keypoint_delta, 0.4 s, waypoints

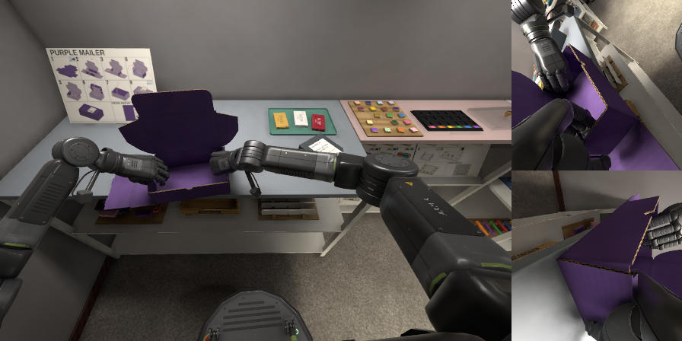R -107 538 460, -4 71 71, -97 15 -20, 4, tips 15 37 124, 20 56 124, 4 55 123, -13 54 122, -28 56 109. L -330 518 372, -11 95 29, -99 -7 -15, 24, tips 15 -28 124, 21 -67 125, 4 -67 125, -12 -67 121, -28 -68 109. Base. Head -5 47. Camera 1341, 1 77 63, 100 -1 0

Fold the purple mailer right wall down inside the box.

R505519498494493506503492508t503528488i499487495m500497499r500500500l500500500 L497497502518506488492503486t500493500i500508500m499507500r500508500l500508500 B500500500
